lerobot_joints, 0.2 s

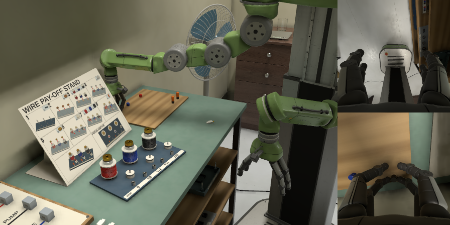R joints 65 54 13 24 36 -111 -35, 344 -751 24, 0 0 -100, 99 11 0, 18, tips 18 -18 145, 18 16 145, -18 16 145, -18 -16 145. L joints -28 -42 95 54 128 137 -114, 387 34 45, 0 0 -100, 0 -100 0, 126, tips 18 74 147, 18 -74 147, -18 -74 147, -18 74 147. Torso joints 630. Base. Camera 1255 439 748, -65 -61 -45, -67 74 -3
{"right_j1.pos": 64.6, "right_j2.pos": 53.8, "right_j3.pos": 13.4, "right_j4.pos": 24.5, "right_j5.pos": 36.3, "right_j6.pos": -111.4, "right_j7.pos": -34.5, "right_grip.pos": 14, "right_thumb_x.pos": 18.5, "right_thumb_y.pos": -18.4, "right_thumb_z.pos": 145.4, "right_index_x.pos": 18.4, "right_index_y.pos": 15.7, "right_index_z.pos": 145.0, "right_middle_x.pos": -18.4, "right_middle_y.pos": 15.8, "right_middle_z.pos": 145.0, "right_ring_x.pos": -18.4, "right_ring_y.pos": -16.1, "right_ring_z.pos": 144.9, "left_j1.pos": -27.8, "left_j2.pos": -42.1, "left_j3.pos": 95.5, "left_j4.pos": 54.0, "left_j5.pos": 128.2, "left_j6.pos": 137.1, "left_j7.pos": -114.1, "left_grip.pos": 100, "left_thumb_x.pos": 18.4, "left_thumb_y.pos": 74.0, "left_thumb_z.pos": 146.6, "left_index_x.pos": 18.4, "left_index_y.pos": -74.1, "left_index_z.pos": 146.5, "left_middle_x.pos": -18.4, "left_middle_y.pos": -74.1, "left_middle_z.pos": 146.5, "left_ring_x.pos": -18.4, "left_ring_y.pos": 74.1, "left_ring_z.pos": 146.5, "t1.pos": 630.1, "forward.pos": 0.0, "left.pos": 0.0, "turn_left.pos": 0.0}

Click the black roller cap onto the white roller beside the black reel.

{"right_j1.pos": 64.6, "right_j2.pos": 53.7, "right_j3.pos": 13.4, "right_j4.pos": 24.5, "right_j5.pos": 36.3, "right_j6.pos": -111.3, "right_j7.pos": -34.5, "right_grip.pos": 19, "right_thumb_x.pos": 18.5, "right_thumb_y.pos": -19.9, "right_thumb_z.pos": 147.1, "right_index_x.pos": 18.4, "right_index_y.pos": 19.9, "right_index_z.pos": 146.9, "right_middle_x.pos": -18.4, "right_middle_y.pos": 19.6, "right_middle_z.pos": 146.9, "right_ring_x.pos": -18.4, "right_ring_y.pos": -20.3, "right_ring_z.pos": 146.8, "left_j1.pos": -27.8, "left_j2.pos": -42.0, "left_j3.pos": 95.5, "left_j4.pos": 54.0, "left_j5.pos": 128.2, "left_j6.pos": 137.1, "left_j7.pos": -114.1, "left_grip.pos": 100, "left_thumb_x.pos": 18.4, "left_thumb_y.pos": 74.0, "left_thumb_z.pos": 146.6, "left_index_x.pos": 18.4, "left_index_y.pos": -74.1, "left_index_z.pos": 146.5, "left_middle_x.pos": -18.4, "left_middle_y.pos": -74.1, "left_middle_z.pos": 146.5, "left_ring_x.pos": -18.4, "left_ring_y.pos": 74.1, "left_ring_z.pos": 146.5, "t1.pos": 630.1, "forward.pos": 0.0, "left.pos": 0.0, "turn_left.pos": 0.0}
